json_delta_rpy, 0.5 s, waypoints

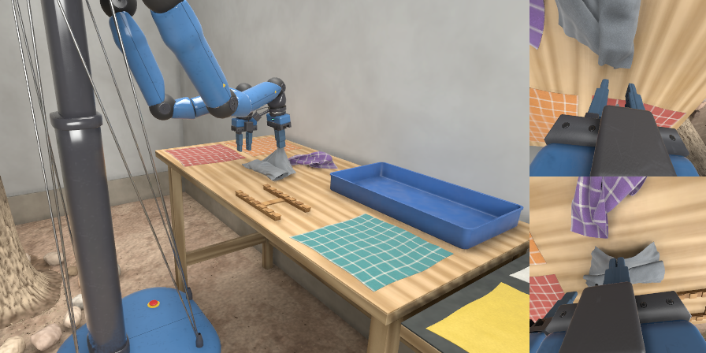R 600 13 103, 16 1 -99, 1 -100 0, 2. L 507 143 71, -1 0 -100, -100 0 1, 32. Base. Camera -263 -1201 478, 52 79 -32, 84 -54 1

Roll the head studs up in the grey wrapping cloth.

{"right": {"position": {"x": -3.3, "y": 0.7, "z": 5.7}, "grip": 0.00}, "left": {"position": {"x": -6.3, "y": 8.6, "z": 4.8}}, "base": {"forward": 0.0, "left": 0.1, "turn_left": 0.0}}
